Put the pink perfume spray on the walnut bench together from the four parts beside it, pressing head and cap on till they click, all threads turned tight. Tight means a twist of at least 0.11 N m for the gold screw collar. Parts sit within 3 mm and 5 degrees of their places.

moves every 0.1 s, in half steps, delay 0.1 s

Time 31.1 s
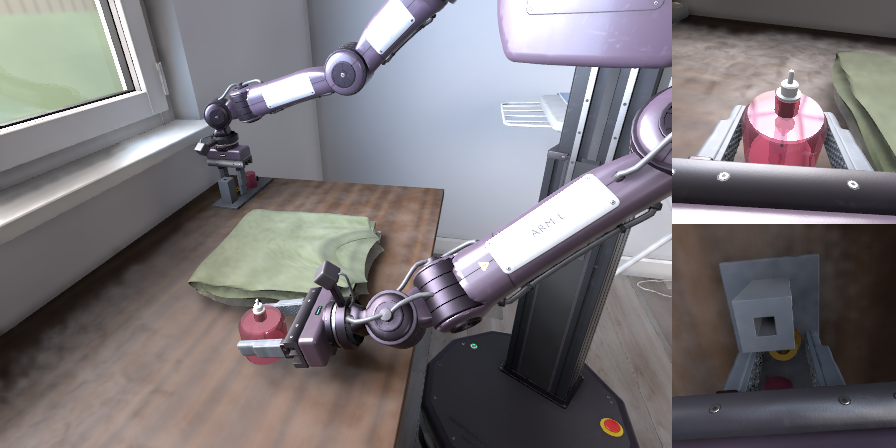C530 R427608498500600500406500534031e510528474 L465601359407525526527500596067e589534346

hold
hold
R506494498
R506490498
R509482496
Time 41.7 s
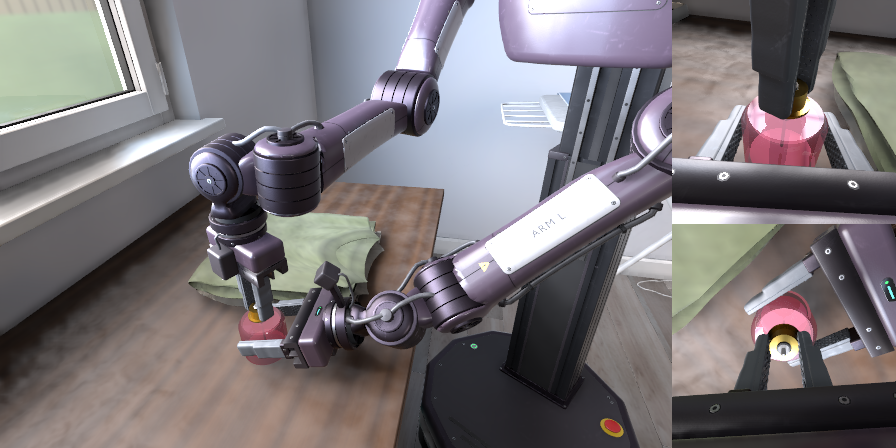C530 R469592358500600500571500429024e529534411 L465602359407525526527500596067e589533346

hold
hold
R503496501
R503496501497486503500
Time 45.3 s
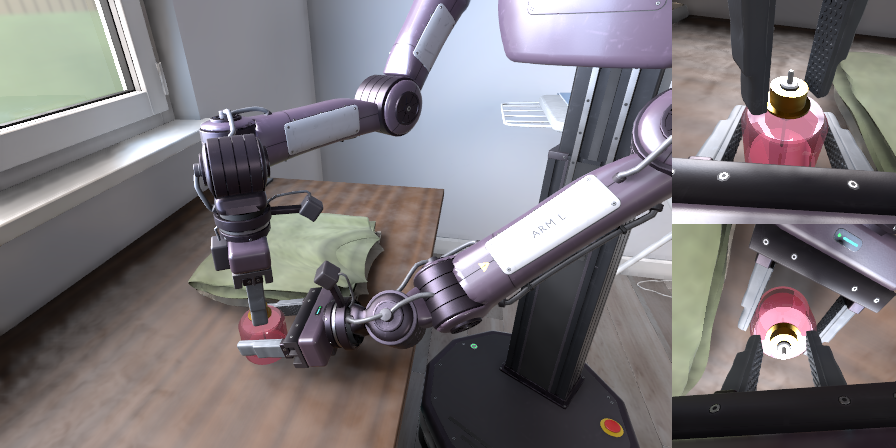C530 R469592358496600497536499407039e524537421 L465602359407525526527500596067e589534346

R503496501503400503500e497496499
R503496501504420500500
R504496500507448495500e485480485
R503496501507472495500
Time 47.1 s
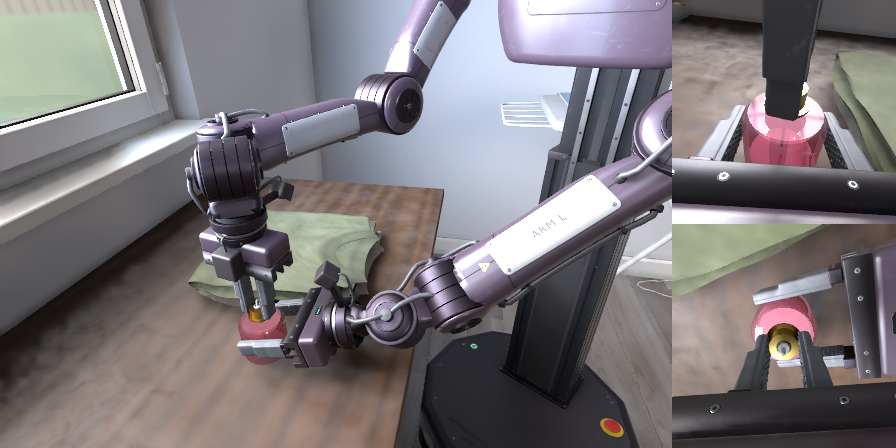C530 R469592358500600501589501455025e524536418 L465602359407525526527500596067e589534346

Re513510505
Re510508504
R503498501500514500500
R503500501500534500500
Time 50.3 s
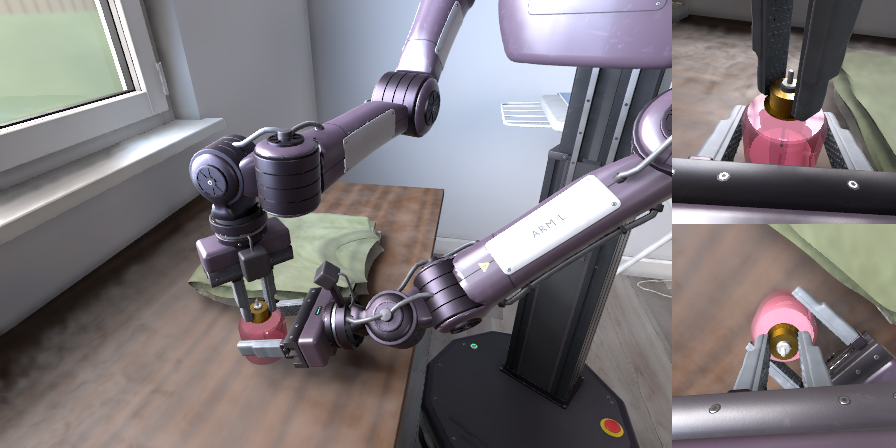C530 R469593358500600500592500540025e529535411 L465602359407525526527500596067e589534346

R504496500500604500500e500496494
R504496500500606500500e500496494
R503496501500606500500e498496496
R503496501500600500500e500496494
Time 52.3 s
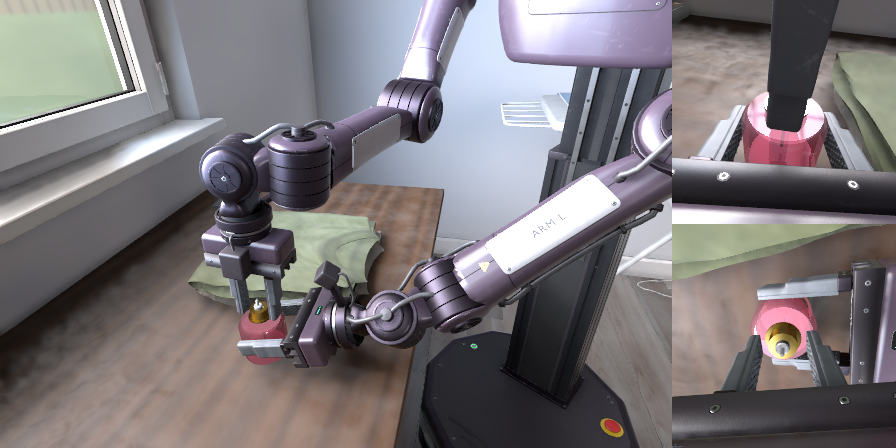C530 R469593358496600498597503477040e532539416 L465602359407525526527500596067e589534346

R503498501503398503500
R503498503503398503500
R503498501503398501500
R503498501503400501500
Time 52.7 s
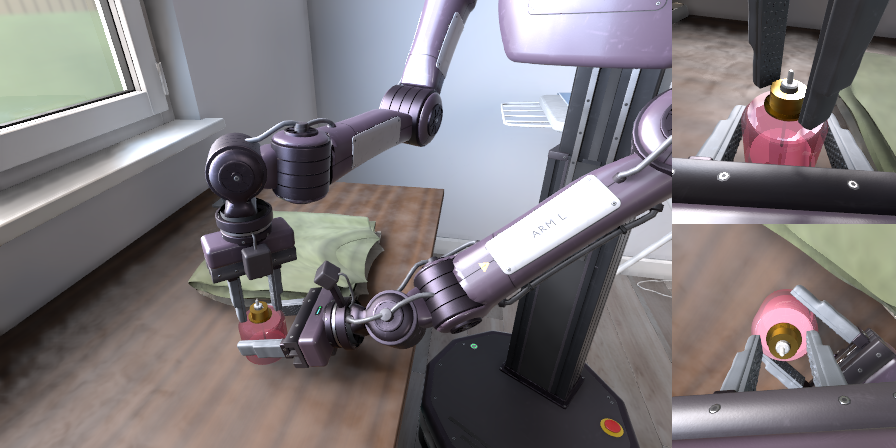C530 R469593358496600498585504553040e533542421 L465602359407525526527500596067e589534346

R503498501503398503500
R503498501503398503500
R502496499503398503500
R503498501503398503500
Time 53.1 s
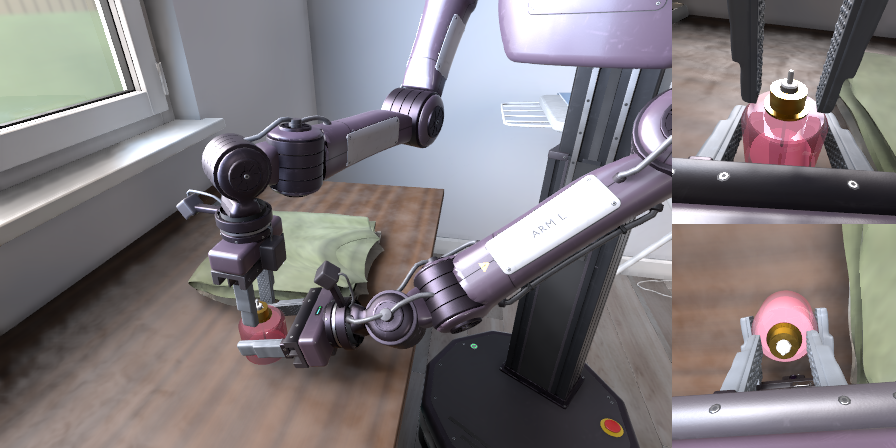C530 R469593358496600498522503598040e534544424 L465602359407525526527500596067e589534346

R503498501503400503500
R503498501503398501500
R503498501503398501500
R502498499503398503500
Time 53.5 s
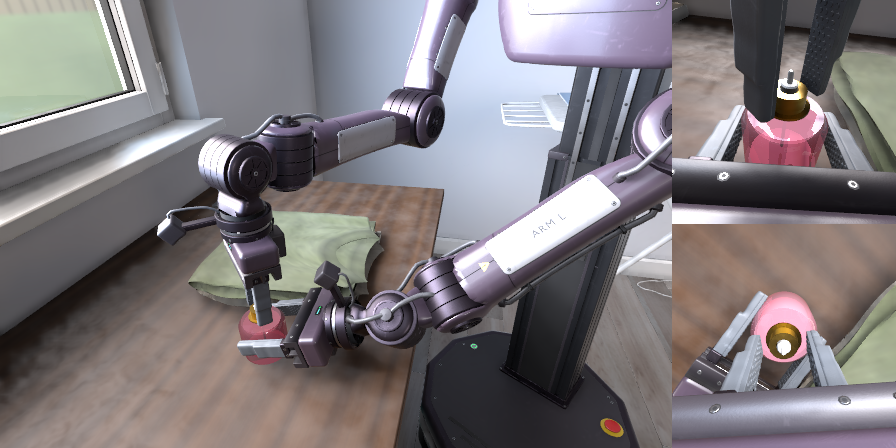C530 R469593358497600497446500584040e535544425 L465602359407525526527500596067e589534346

R502498499503398503500
R503498501503398503500
R504498500503398503500
R503498501503398503500
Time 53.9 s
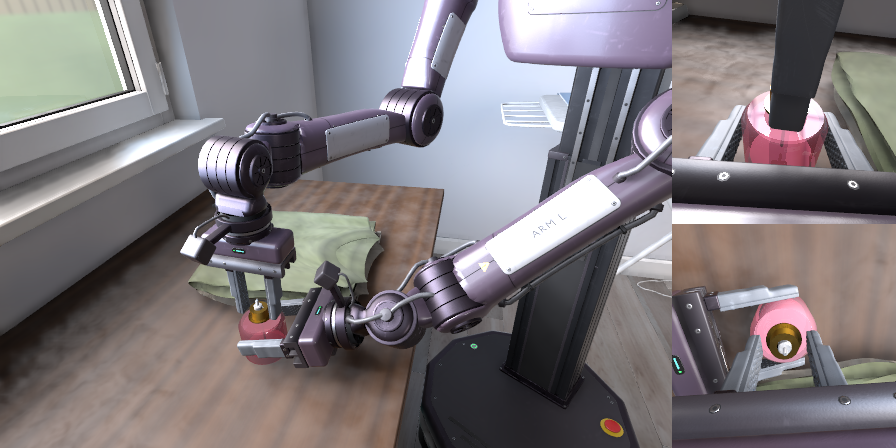C530 R469593358496600497402497521040e534543424 L465602359407525526527500596067e589534346

R502498499503398503500
R502498499503400503500
R503498501503400503500
R503496501503398503500e467478488
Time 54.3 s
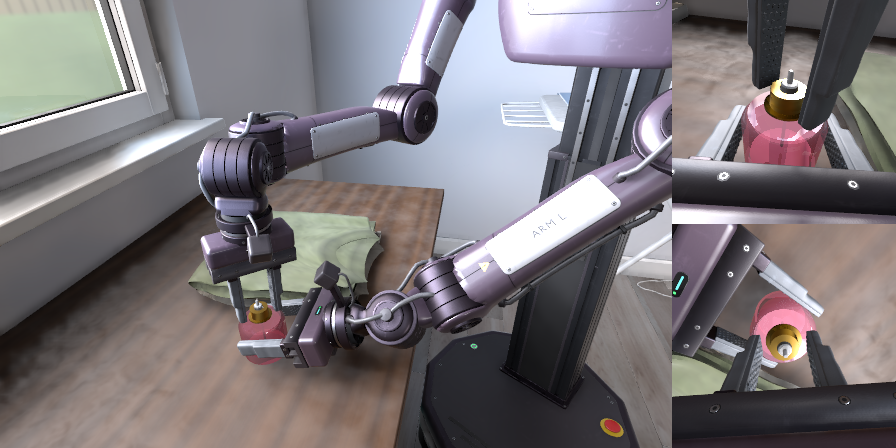C530 R469593358496600497416495446040e531542423 L465602359407525526527500596067e589534346

R504496500505398502500
R503496501505398502500
R503498501503398501500e472480496
R503498501503398501500e483488501
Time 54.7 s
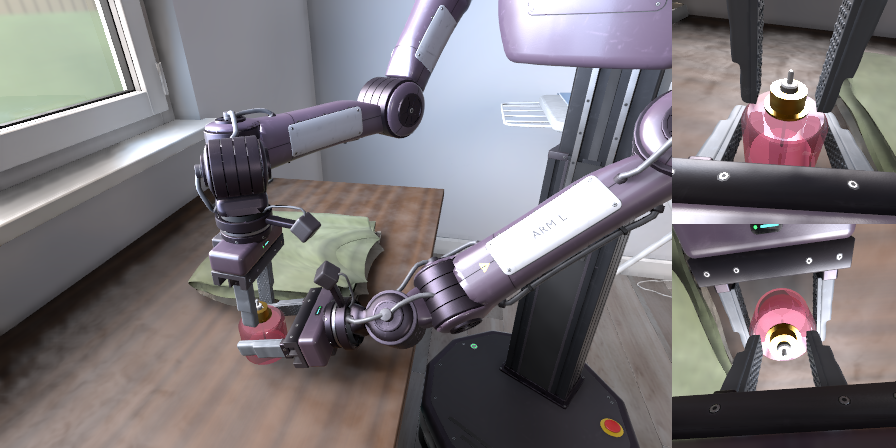C530 R469593358496600498479497402040e525538421 L465602359407525526527500596067e589534345

R504498500503398503500e491494499
R504496500503398503500e494496500
R504496500503398503500e493496499
R504496500503400503500e495496498
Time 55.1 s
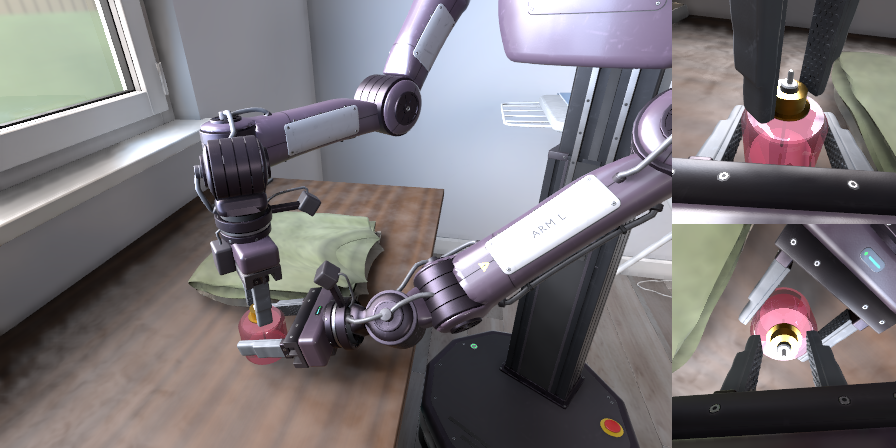C530 R469593358497600497555500416040e523537421 L465602359407525526527500596067e589534346

R503496501506422498500e492490492
R504496500507450495500
R504498500505476496500
hold
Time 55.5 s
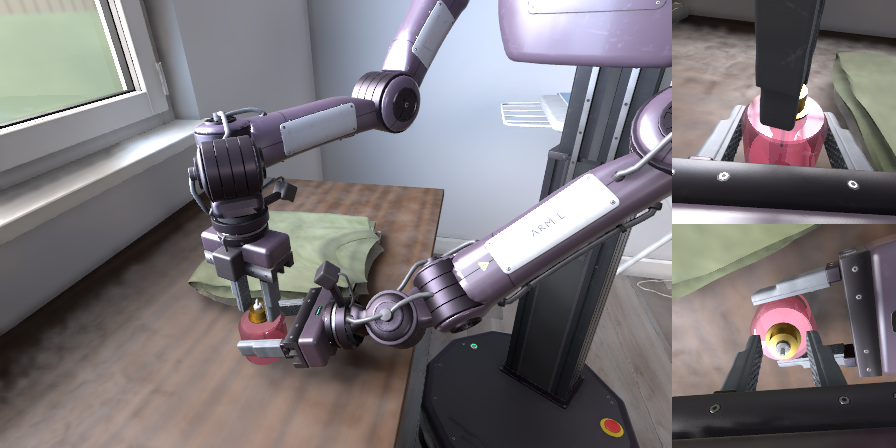C530 R469593358499600500589501454040e523535419 L465602359407525526527500596067e589533346

hold
R504496500500500500460
hold
hold
hold
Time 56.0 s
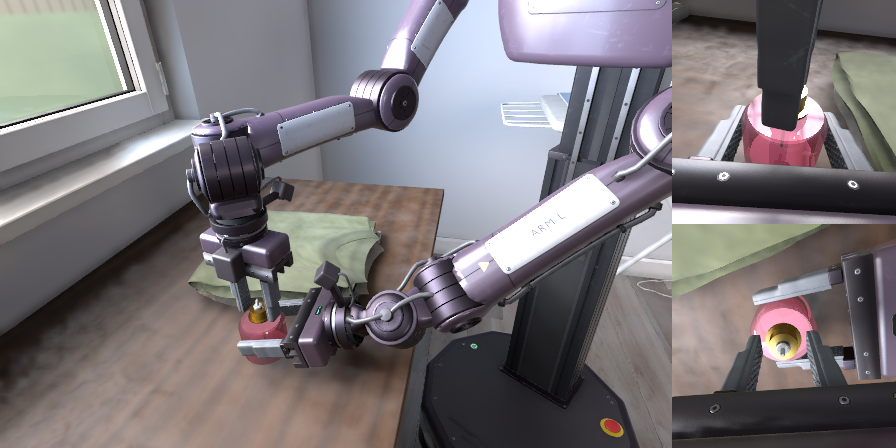C530 R469593358500600501589500455040e522534419 L465602359407525526527500596067e589533346

hold
hold
hold
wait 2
Re509508501
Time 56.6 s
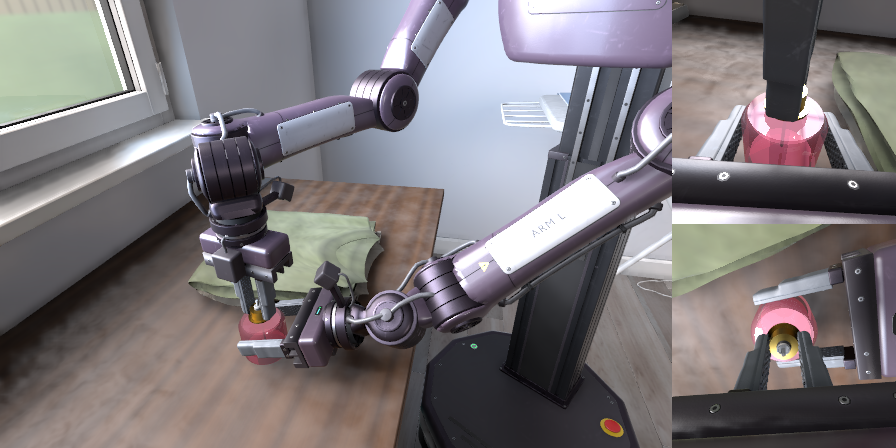C530 R469593358500600501589501455025e522534419 L465602359407525526527500596067e589533346

Re519516503
Re519516505
Re515512505
R503498501500502500500
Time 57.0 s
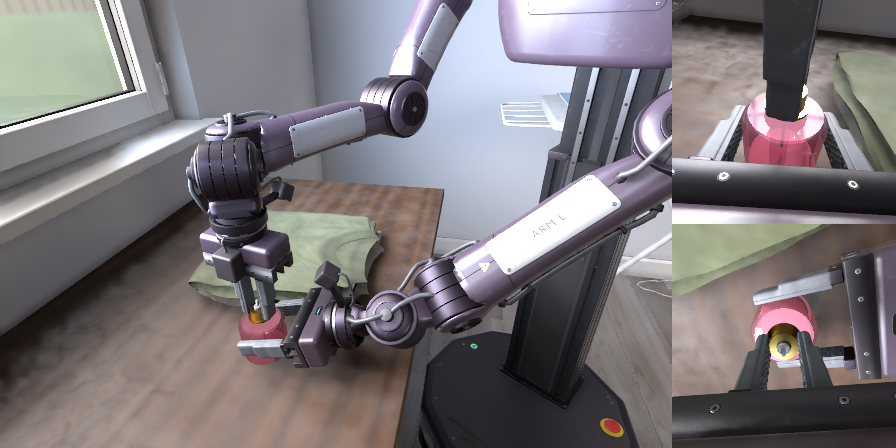C530 R469593358500600501589501455025e526537419 L465601359407525526527500596067e589534346

R503500501500516500500
R503500501500536500500
R503500501498566501500
R503500501498592501500
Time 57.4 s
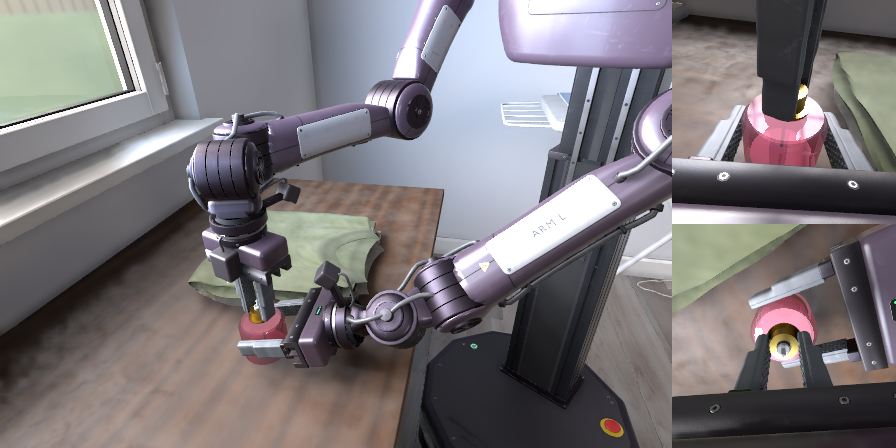C530 R469593358500600501578500438025e528539420 L465602359407525526527500596067e589534346

R503500501500604500500
R503500501500606500500
R504500500501606502500
R504500500501606502500
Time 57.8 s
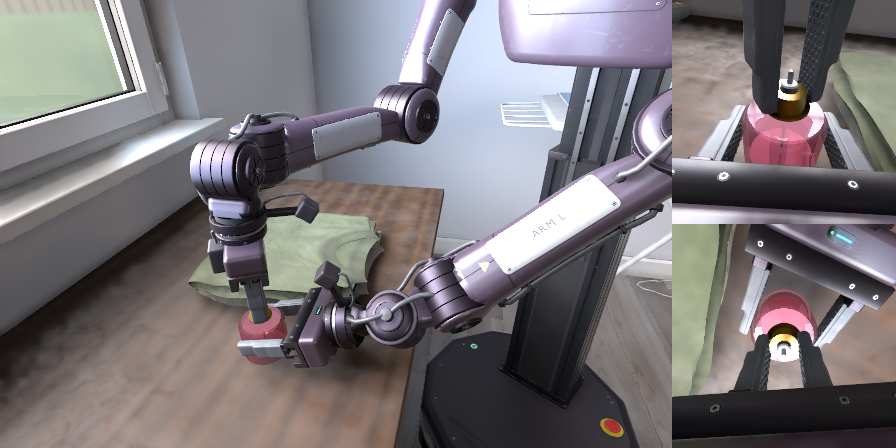C530 R469593358500600500511500401025e531541421 L465602359407525526527500596067e589534346

R503500501500604500500
R503500501500604500500
R504500500500604500500
R504500500500604500500
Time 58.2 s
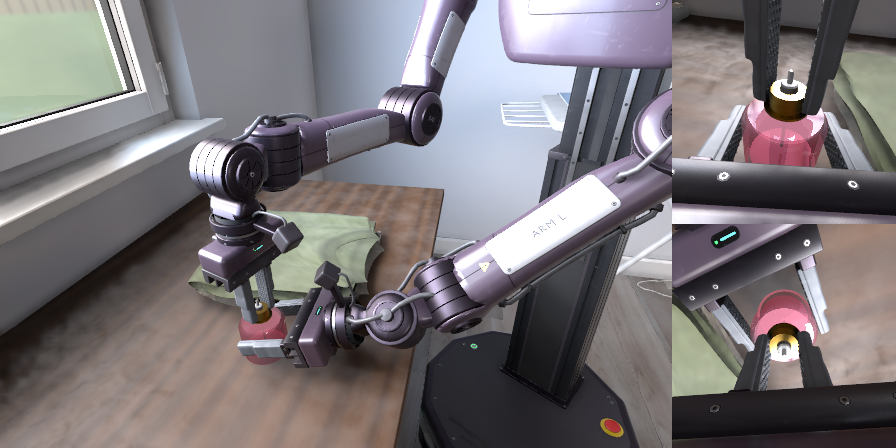C530 R469593358500600500436500423025e533543422 L465602359407525526527500596067e589534346

R504500500500604500500
R503500501500604500500
R503500501500606500500
R503500501500604500500
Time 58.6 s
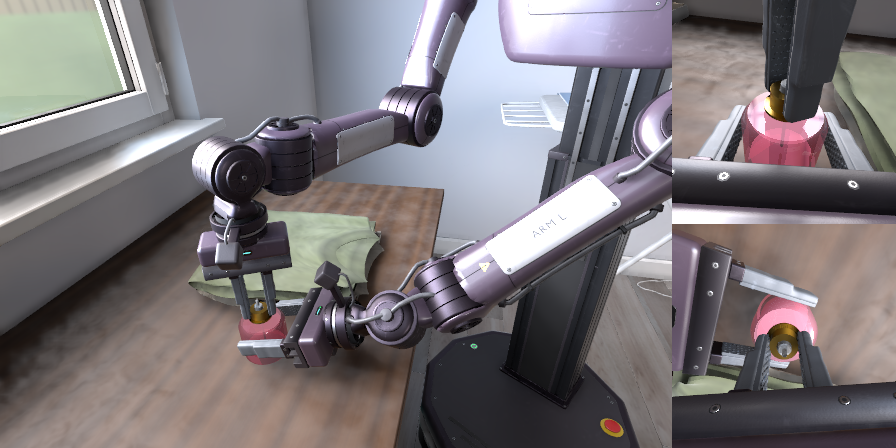C530 R469593358500600500400500493025e533543423 L465602359407525526527500596067e589534346

R504500500500604500500e488486481
R504500500500604500500
R504500500502604499500
R502500499500604500500e487474464
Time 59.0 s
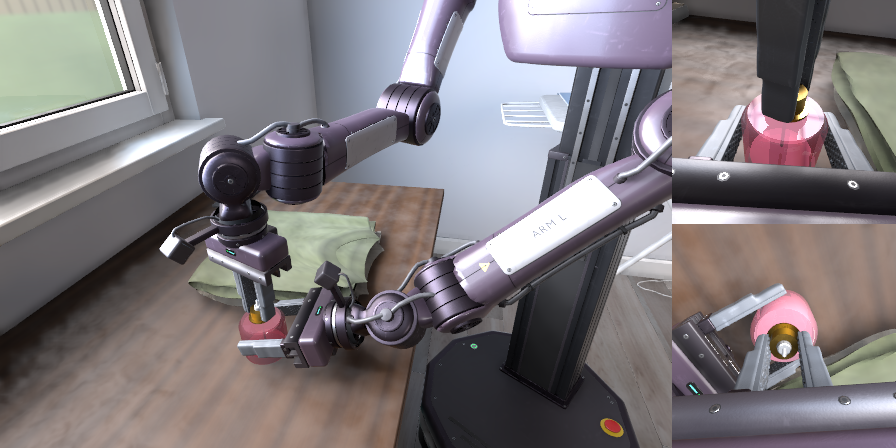C530 R469593358500600500426500567025e532541420 L465602360407525526527500596067e589534346

R503498501500604500500
R503498501500604500500e491470458
R504498500500604500500e495474461
R504498500500604500500e499484477
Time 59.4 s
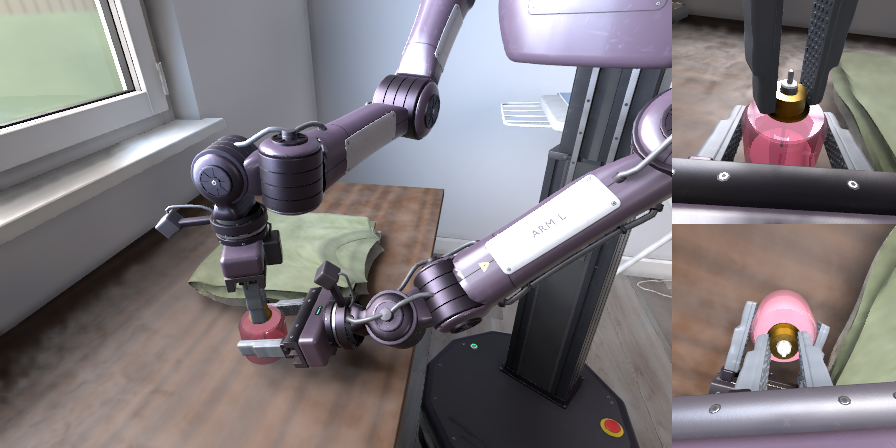C530 R469593358500600500497500600025e530536414 L465602360407525526527500596067e589534346

R504498500500604500500e500492489
R504498500500604500500e500496494
R504498500500604500500e499494492
R503498501500604500500e500494494
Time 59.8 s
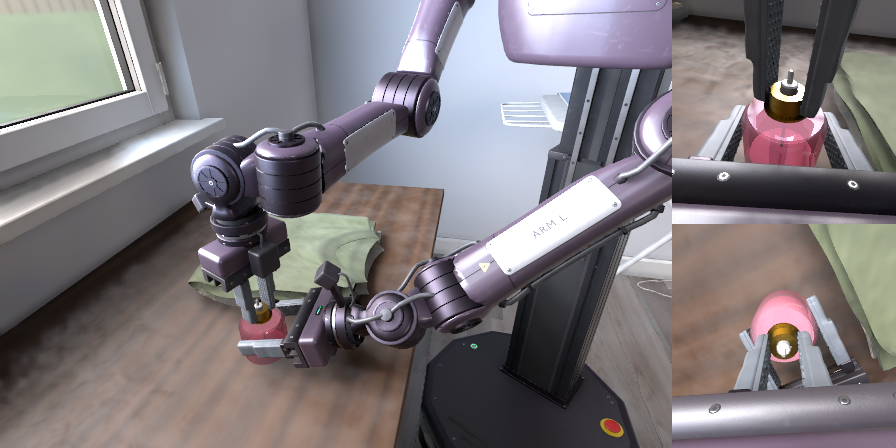C530 R469593358500600500570500572025e530535411 L465602360407525526527500596067e589534345

R504498500500606500500e500496496
R503498501500606500500e500496494
R503498501500606500500e500496494
R503498501500606500500e501498497
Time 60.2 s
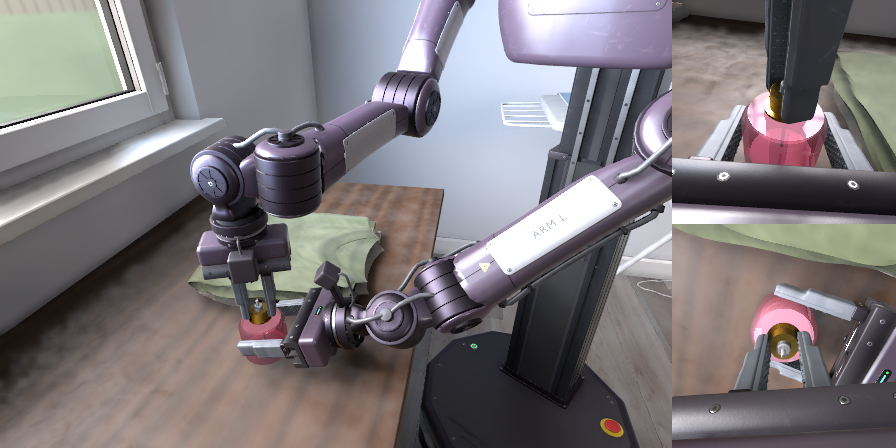C530 R469593358500600500600500499025e530535411 L465602359407525526527500596067e589534345

R503498503500606500500e500496496
R503498503500600500500e501494493
R504496500501564502500
R504496500501522502500
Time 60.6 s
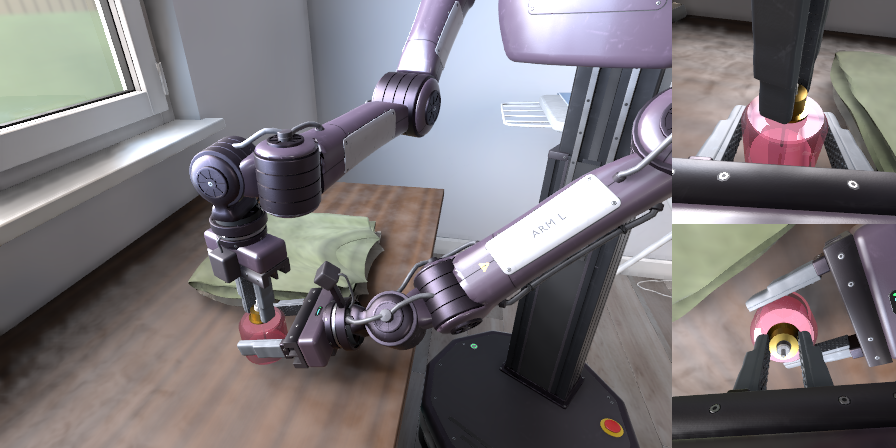C530 R469593358500600500574500433025e530535412 L465602359407525527527500596067e589533346

R503496501500504500500
R503496501
R503496501500502500515
hold
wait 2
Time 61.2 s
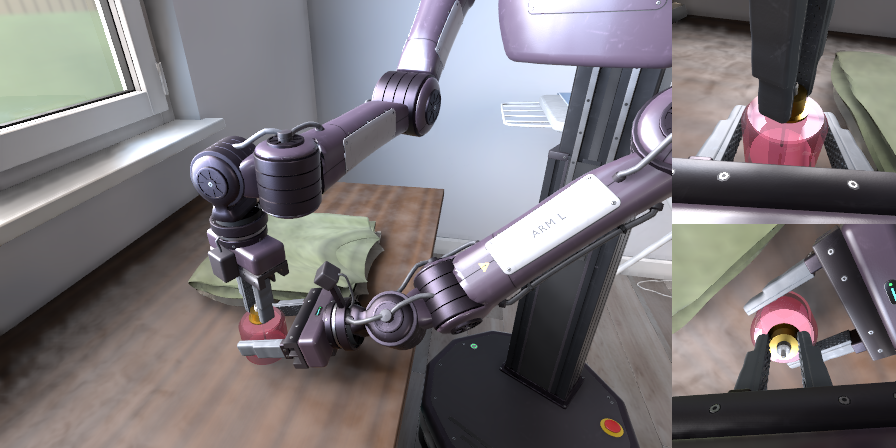C530 R469593358500600501571500430024e530534411 L465602359407525527528500596067e589533346

hold
hold
R503496501
R503484501e494504507
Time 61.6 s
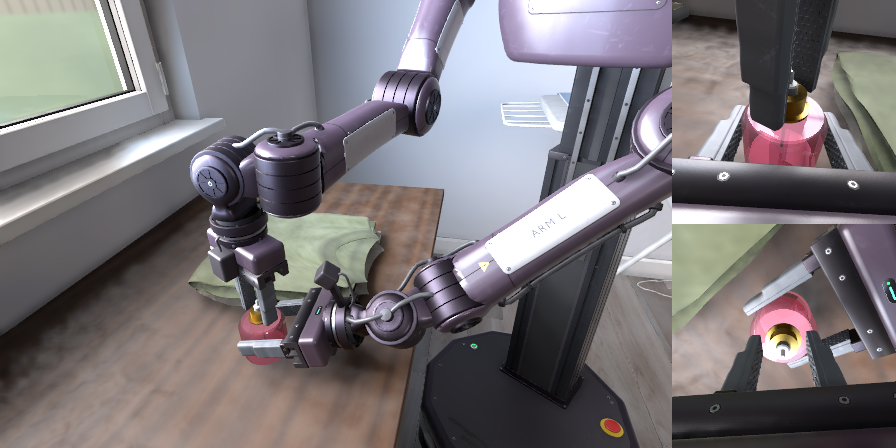C530 R469593358500600501571500429040e530534411 L465602359407525526527500596067e589533346

R503470503e484506519
R499454513500498500500e474504530
R497446525500496500486e468506543
R494458552499492498500
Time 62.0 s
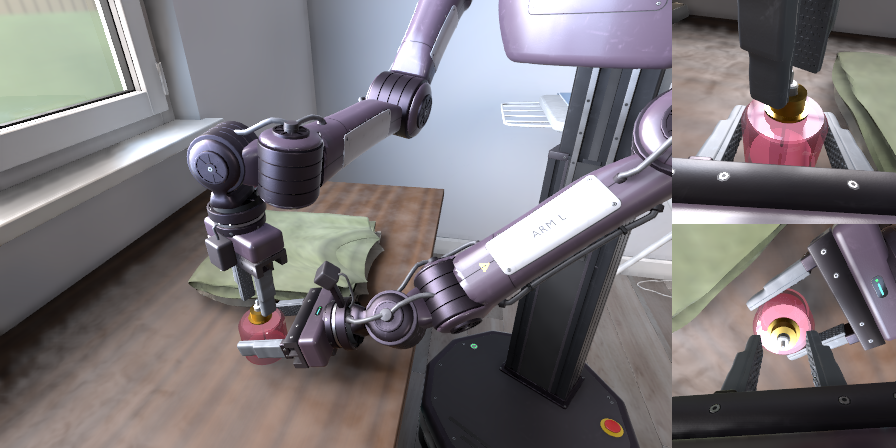C530 R469587359500600500571500430040e526536416 L465602359407525526527500596067e589534346

R489478578501486497500
R484494597503482497500e496524573
R483502606503482497500e506524571
R482504609503482497500e512522566
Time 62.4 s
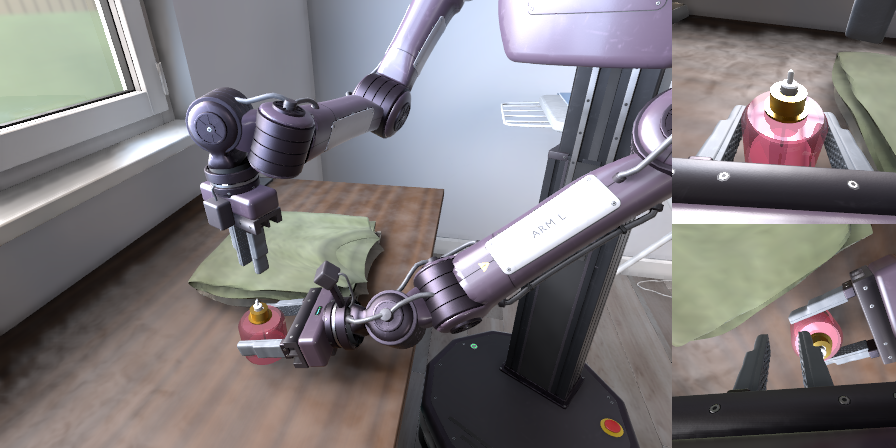C530 R466582374501600501578500437026e522540433 L465602359407525526527500596067e589534346

R480502608504480498500e514516559
R482504609506480498500e512512556
R482504609506480498500
R482504607504480498500
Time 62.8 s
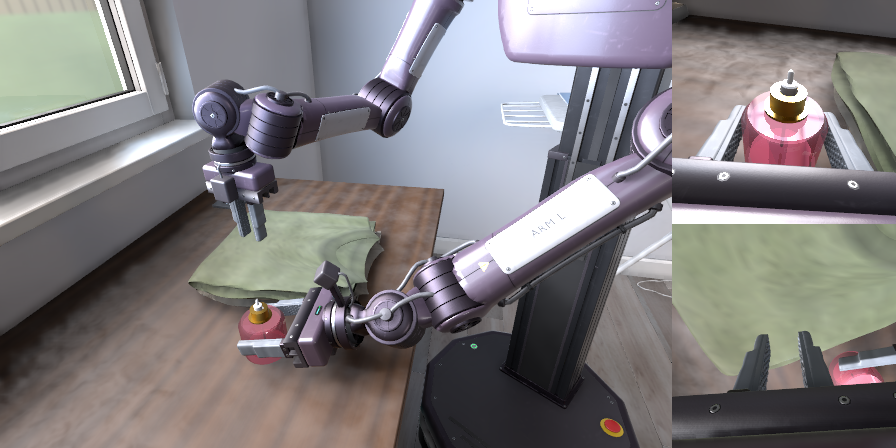C530 R461583399503600504586500449026e525544448 L465602360407525526527500596067e589534346

R482502607504482498500
R482504609506482498500
R482504607506480498500
R482504607504480498500
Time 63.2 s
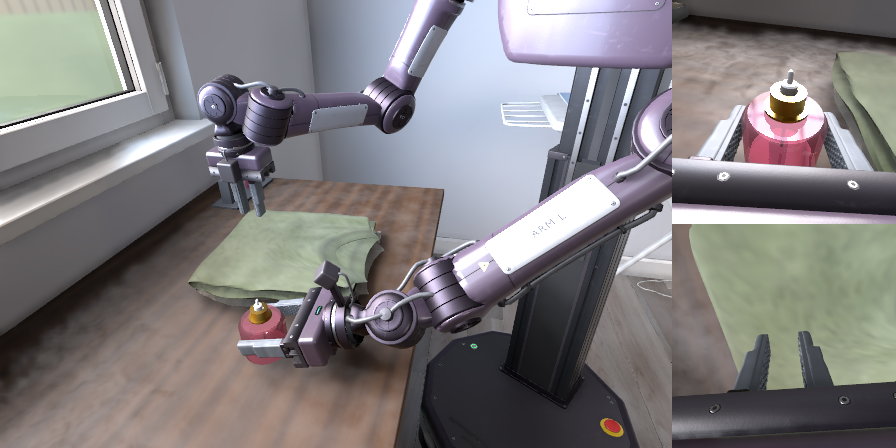C530 R457584423503600507593500463026e528546459 L465602360407525526527500596067e589534346

R482502607504482500500
R482502607504482500500
R482502607504480500500
R482504607506480500500
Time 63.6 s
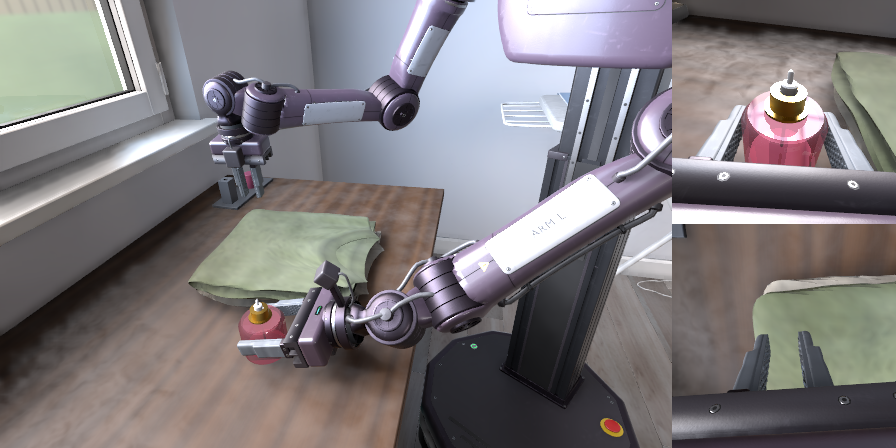C530 R452585447503599510597500477026e532546465 L465602360407525526527500596067e589534346

R480504608506482500500
R480502610504482500500
R482502607504480500500
R482502607504480500500
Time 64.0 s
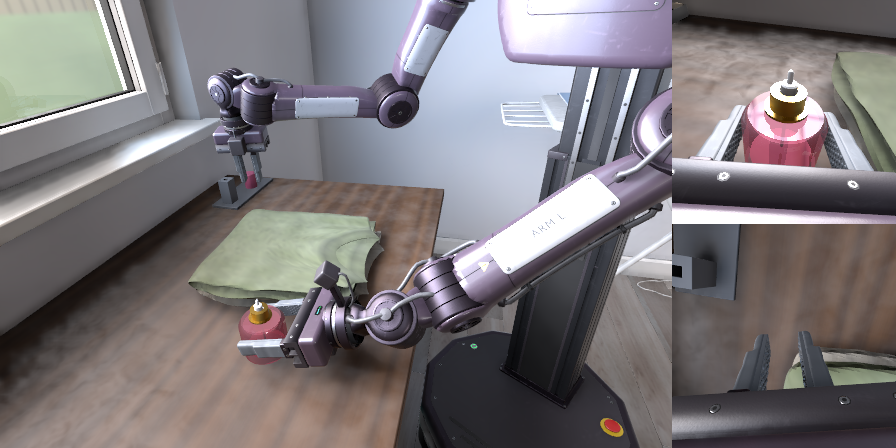C530 R447587471502599514600500491026e532546468 L465602360407525526527500596067e589534346

R482502607505482502500
R480502608505482502500
R479502606505480502500
R480502603505482502500
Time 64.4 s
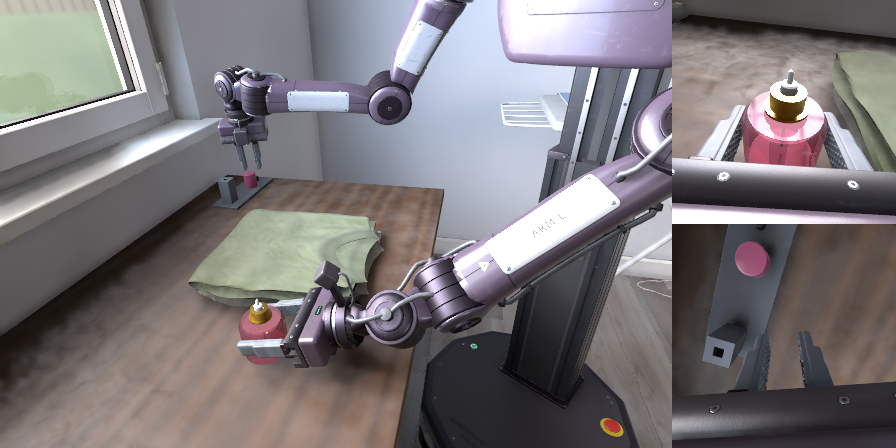C530 R442588495499599517600500506026e529544470 L465602360407525526527500596067e589534345

R481500596505484502500
R487498574504486500500
R491498547503490501500
R498498520
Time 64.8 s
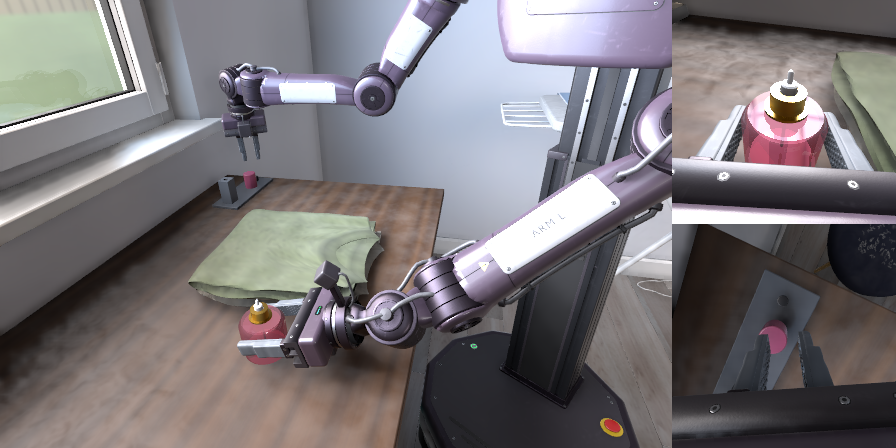C530 R438589516497598519598499519026e523539473 L465602360407526526527500596067e589534345

R502496506
hold
hold
R502510504
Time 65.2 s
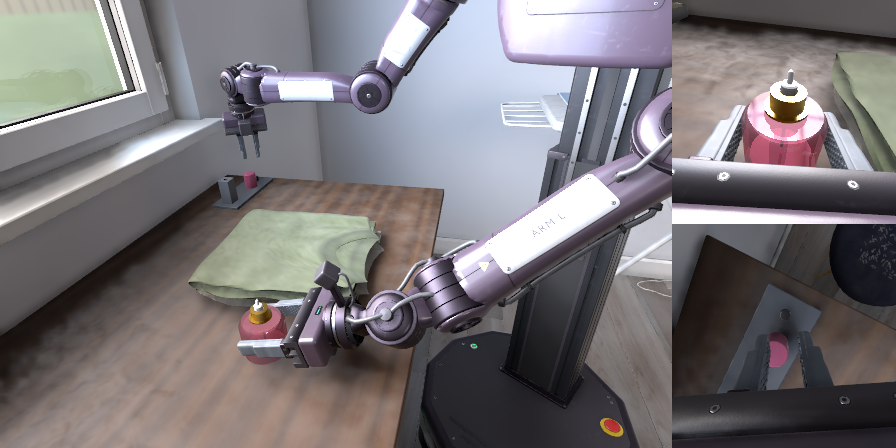C530 R437589518496598520598500521026e523539473 L465602360407525526527500596067e589534345

R503528507
R500548511
R501562513
R501560513
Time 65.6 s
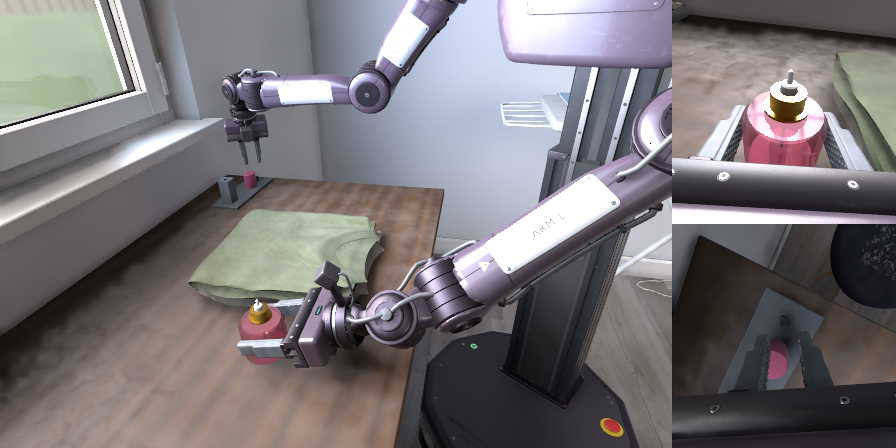C530 R437595520496598520598500521026e521538473 L465602359407525526527500596067e589534345

R502548510
R500532506
R502518504
hold
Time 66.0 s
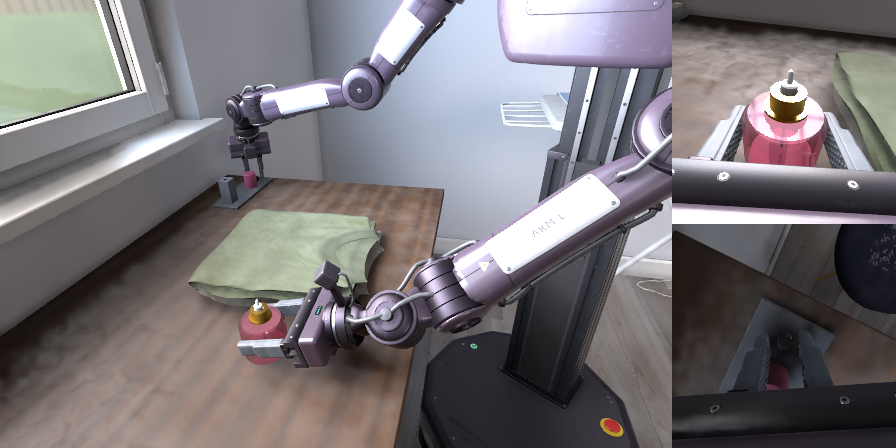C530 R436607522496598520598500521026e518536472 L465602359407525526527500596067e589534345

hold
hold
R504498500
hold
hold
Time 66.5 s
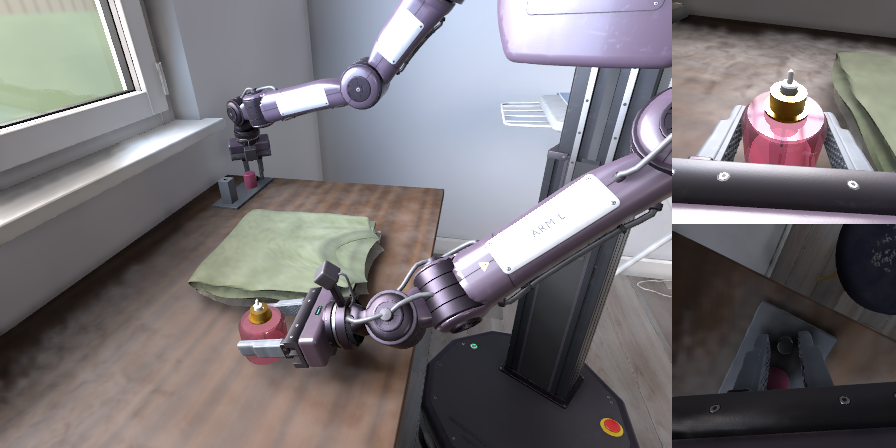C530 R436608523496598520598500521026e518536472 L465602359407525526527500596067e589534345

R502498499500500500474
hold
hold
hold
hold
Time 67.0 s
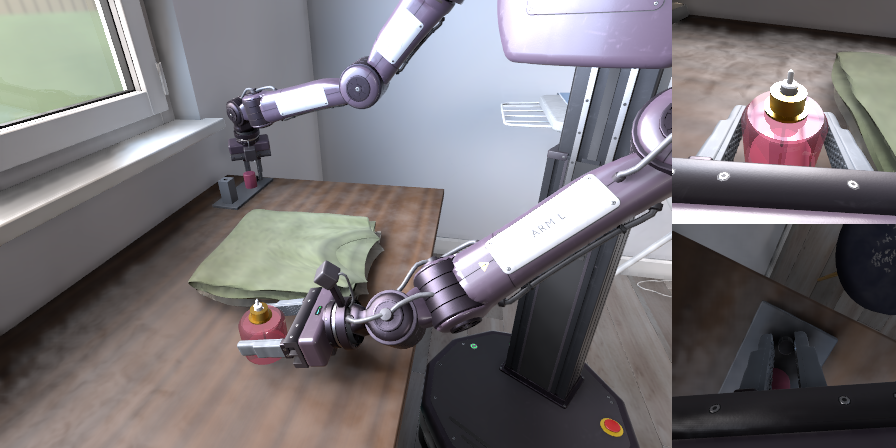C530 R436608523496598520598500521014e518536472 L465602359407525526527500596067e589534345

hold
R504492498
R504482498
R504464500
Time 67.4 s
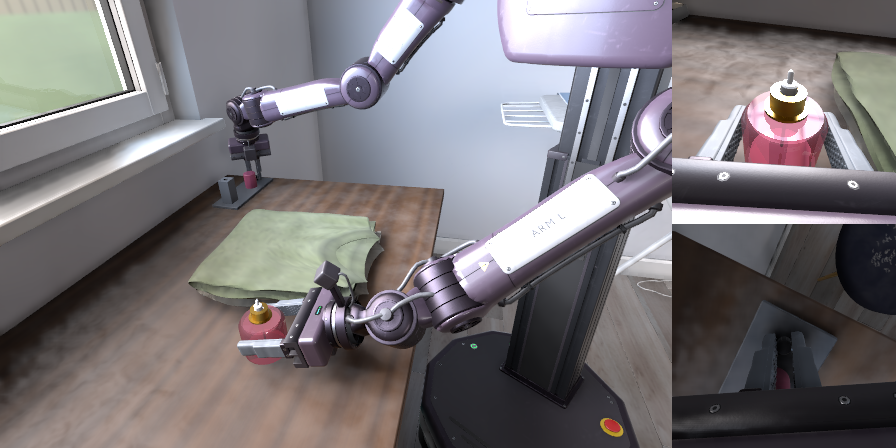C530 R436607522496598520598500521013e518536472 L465602359407525526527500596067e589534345

R504442500
R504424498
R505414496
R507420480500498500500
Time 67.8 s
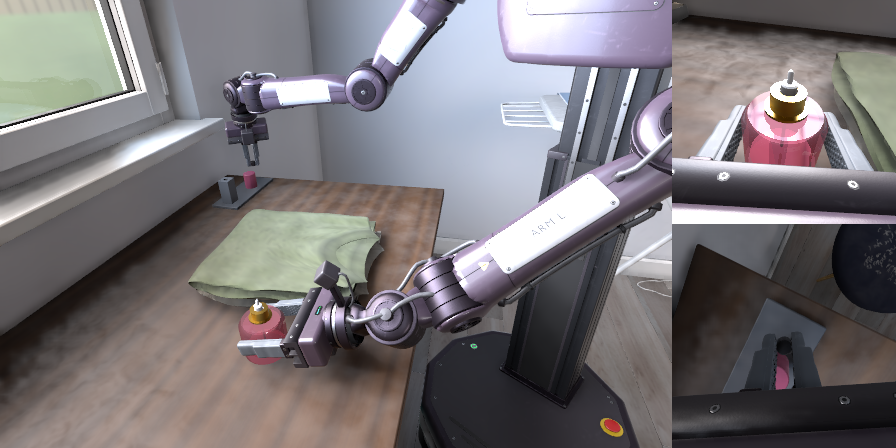C530 R436594522495598520598500521013e520537473 L465602360407525526527500596067e589534346

R510442457500494500500
R516468429500490500500
R520488407500486500500
R524498397499484498500
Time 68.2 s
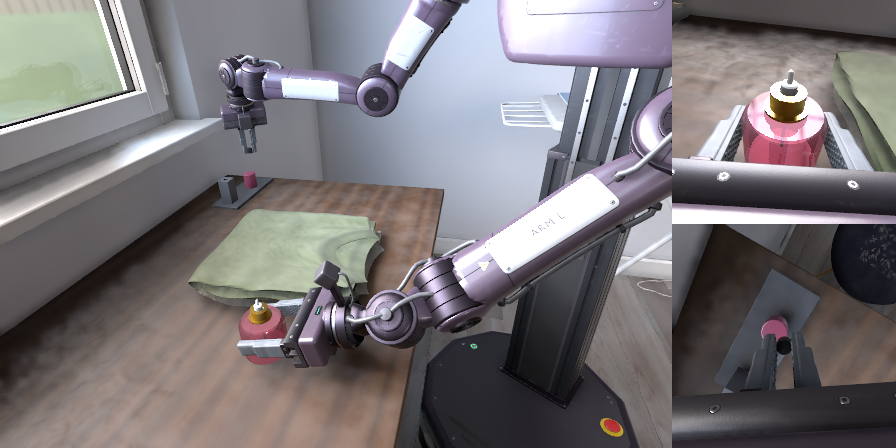C530 R439583511494598520596501527013e526541473 L465601360407525526527500596067e589534346

R524500395499484498500
R524500395500484500500
R524500395500486500500
R524500395499484498500
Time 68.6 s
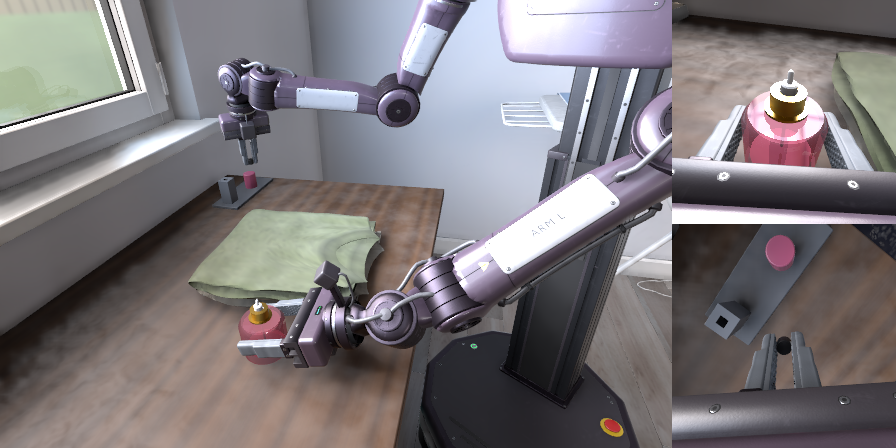C530 R443583487492598520592500538013e535546470 L465602359407525526527500596067e589534346

R522498396498484501500
R524498395498484501500
R522498396500484500500
R522500396500484500500
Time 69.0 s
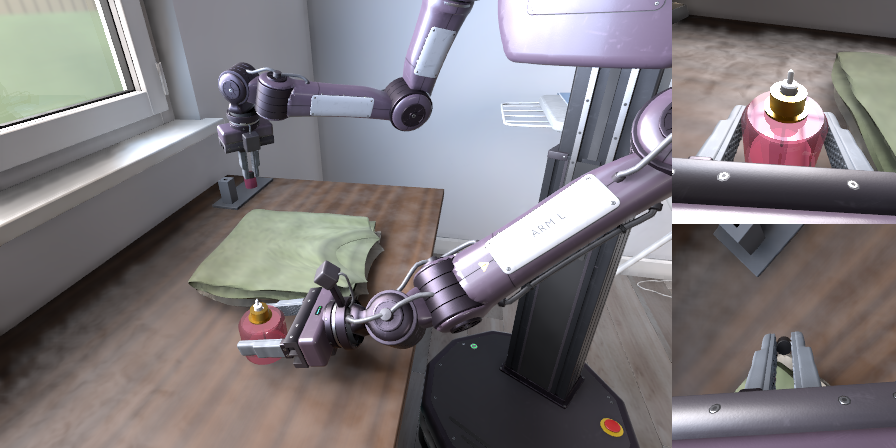C530 R448583464489598519587500549013e540548468 L465602359407525526527500596067e589534346

R524500395498484501500
R523498393497484499500
R521498394499486498500
R522498396500486500500
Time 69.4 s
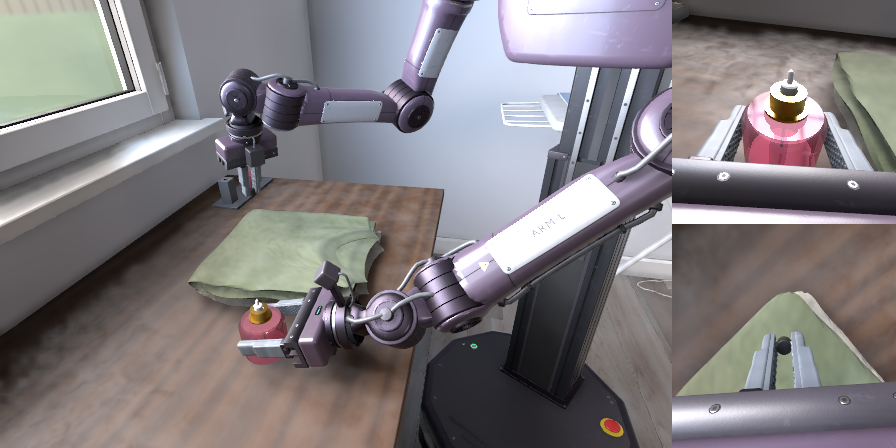C530 R452584440488598517580500559013e539548466 L465602359407525526527500596067e589534346

R524498395498484501500
R524498395498484501500
R524498395500484500500
R522498396500484500500
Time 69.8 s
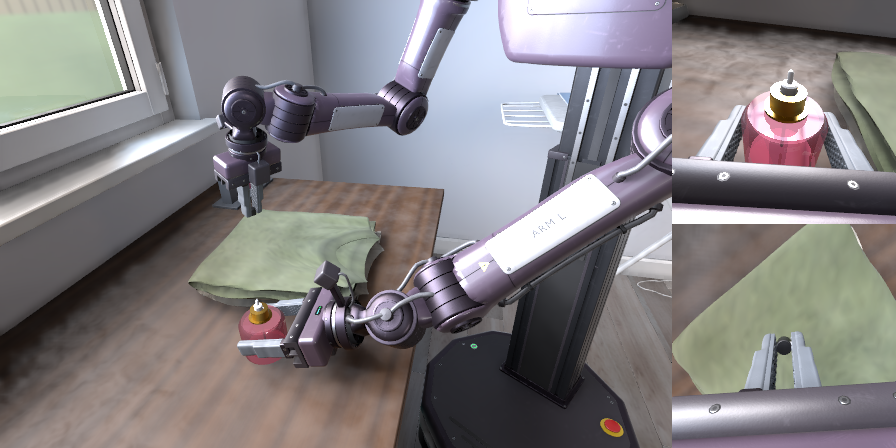C530 R457584417486598516573500568013e535548462 L465602359407525526527500596067e589534346

R524498395498484501500
R524498395498484501500
R524498395498484501500
R524498395497484499500
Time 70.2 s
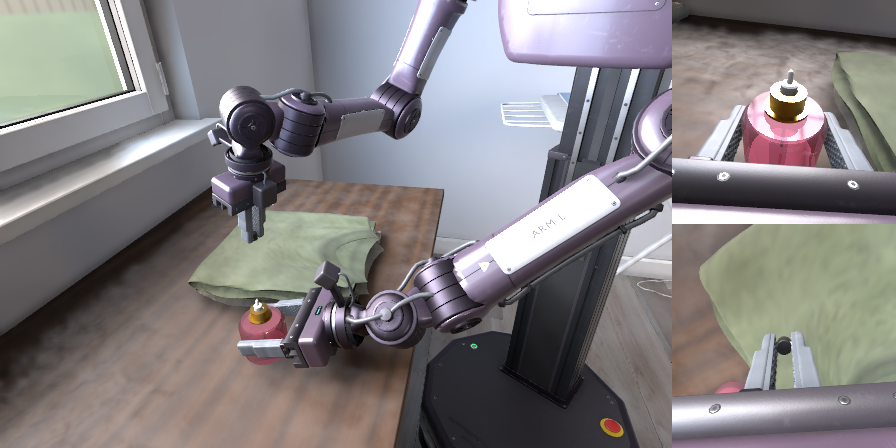C530 R462584393484598514564500577013e531547452 L465602359407525526527500596067e589534346

R524498395500484500500
R522498396500484500500
R523498398498484501500
R521498414498486501500
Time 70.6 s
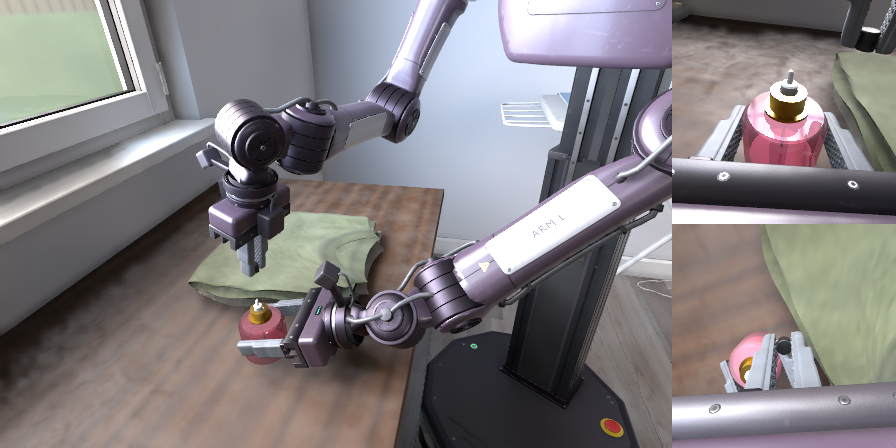C530 R466584370483598512554499584013e527544438 L465602359407525526527500596067e589534346

R516498439498490501500
R510498466
hold
R502496499500500500500
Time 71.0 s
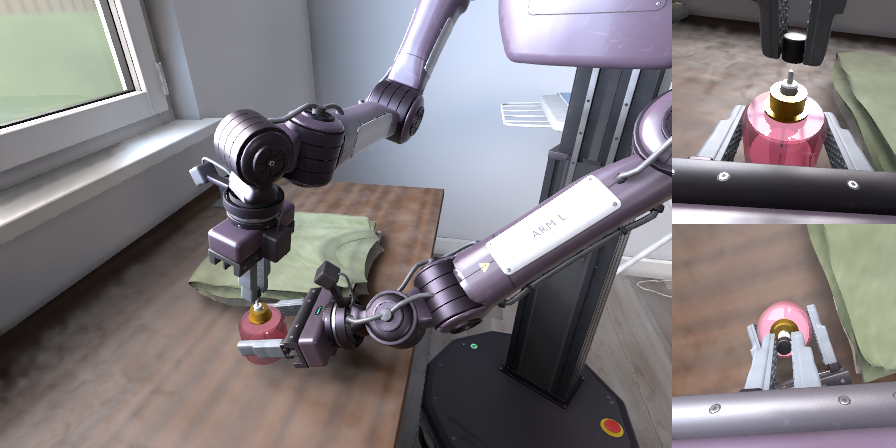C530 R469584358482598510549500587013e527542428 L465602359407525526527500596067e589534346

hold
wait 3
R503500501
hold
R503500501
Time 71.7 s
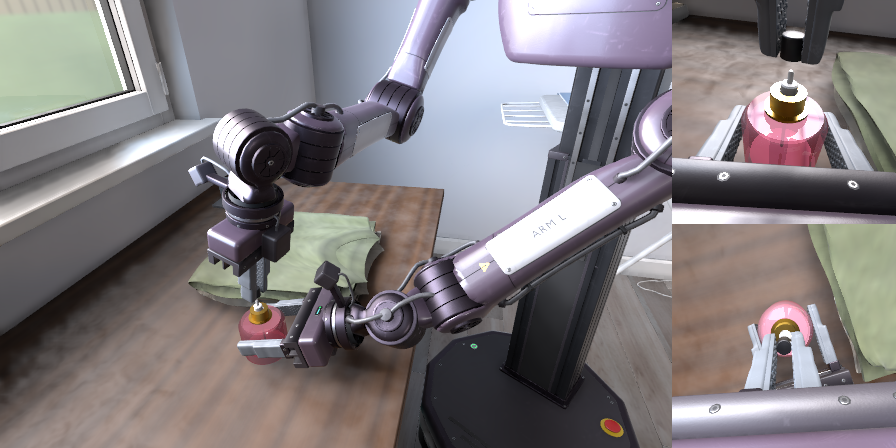C530 R469584358482598510549500587013e527542428 L465602359407525526527500596067e589534346

hold
hold
R503500501
R503504503
R503506503
